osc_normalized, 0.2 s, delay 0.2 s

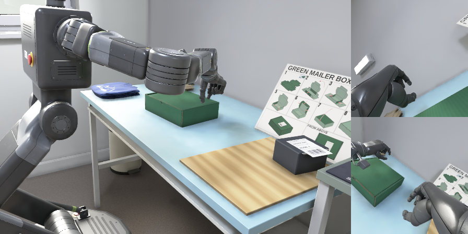R 470 -261 916, 5 28 -96, 93 34 14, 14, tips 15 26 124, 15 67 125, 7 44 74, -10 40 66, -21 39 59. L 626 32 909, 80 7 -59, -59 -5 -81, 11, tips 15 -28 125, 15 -65 125, 6 -44 74, -10 -40 66, -21 -39 60. Base. Camera -265 -1150 1253, 53 78 -34, 84 -55 4

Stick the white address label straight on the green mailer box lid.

[-0.002, 0.007, 0.007, -0.004, 0.000, 0.000, 0.71, 0.000, 0.000, 0.000, 0.000, 0.000, 0.000, 0.000, 0.000, 0.000, 0.000, 0.000, 0.000, 0.000, 0.000, 0.000, 0.001, 0.008, -0.001, 0.000, 0.000, 0.000, 0.76, 0.000, 0.000, 0.000, 0.000, 0.000, 0.000, 0.000, 0.000, 0.000, 0.000, 0.000, 0.000, 0.000, 0.000, 0.000, -0.012, -0.083, -0.016]
